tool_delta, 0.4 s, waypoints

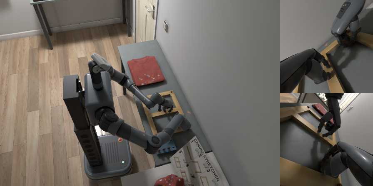R 336 1557 887, 11 99 6, -4 -6 100, 6, tips 17 29 124, 25 60 125, 6 44 67, -13 42 60. L 247 1541 998, 0 100 1, -97 0 -26, 5, tips 17 -32 124, 25 -61 125, 6 -44 75, -13 -40 67. Base. Camera 1575, 1 79 61, 100 -2 0

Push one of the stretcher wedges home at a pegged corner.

R493502502501499501494t501506499i500495498m500500500r500500500 L499501504501499499500t500500500i499500500m500500500r500500500 B500500500
